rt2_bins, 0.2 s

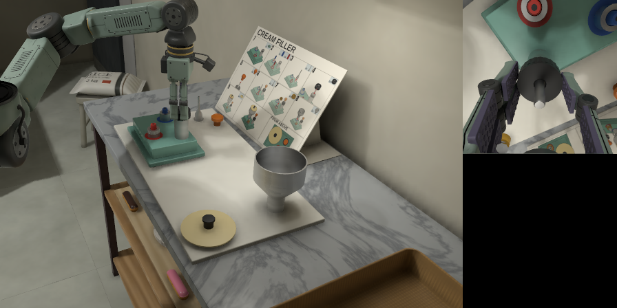R 670 -30 147, 0 1 -100, 70 72 1, 47. Camera 79 -909 664, 56 64 -53, 77 -64 5

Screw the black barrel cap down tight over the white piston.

0 128 128 128 128 128 44 165
